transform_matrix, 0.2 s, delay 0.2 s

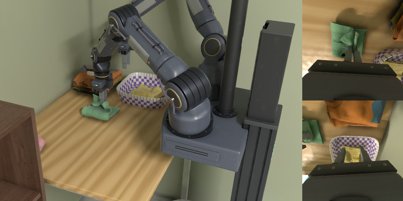R 509 -292 157, 0 0 -100, 16 -99 0, 44. L 520 -77 57, 1 -1 -100, 2 -100 1, 6. Base. Camera -210 1222 866, 32 -82 -48, -93 -38 3
right matrix: 0.987 0.161 -0.001 0.509 0.161 -0.987 -0.001 -0.292 -0.002 0.000 -1.000 0.157; gripper: 0.044
left matrix: 1.000 0.018 0.005 0.520 0.018 -1.000 -0.014 -0.077 0.005 0.014 -1.000 0.057; gripper: 0.006
base: 0.000 0.000 0.000

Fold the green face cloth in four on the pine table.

right matrix: 0.987 0.161 -0.002 0.508 0.161 -0.987 -0.001 -0.292 -0.002 0.001 -1.000 0.157
left matrix: 1.000 0.018 0.001 0.520 0.018 -1.000 -0.001 -0.086 0.001 0.001 -1.000 0.043; gripper: 0.004
